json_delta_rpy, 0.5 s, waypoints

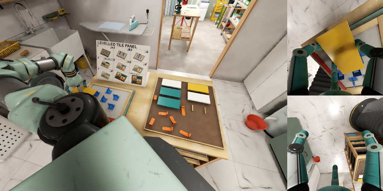R 345 -476 268, 0 0 -100, 0 100 0, 142, tips 0 -82 147, 71 41 147, -71 41 147. L 70 718 81, -10 2 -99, 81 58 -7, 82, tips 0 62 146, 37 -23 146, -35 -24 146. Base. Head 50 50. Camera 72 60 644, 42 49 -77, 76 -65 0

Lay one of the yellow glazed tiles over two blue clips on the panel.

{"right": {"position": {"x": 0.6, "y": -0.8, "z": -0.4}, "rotation": {"roll": 0.1, "pitch": 0.0, "yaw": 0.0}}, "left": {"position": {"x": 1.5, "y": -2.5, "z": -7.6}, "rotation": {"roll": 0.0, "pitch": -0.6, "yaw": -0.1}, "grip": 0.47, "thumb": {"thumb_x": 0.0, "thumb_y": -26.2, "thumb_z": -1.5}, "index": {"index_x": -1.5, "index_y": 14.8, "index_z": -2.0}, "middle": {"middle_x": 7.1, "middle_y": 19.4, "middle_z": -4.0}}, "head": {"pan": -0.1, "tilt": 0.0}}
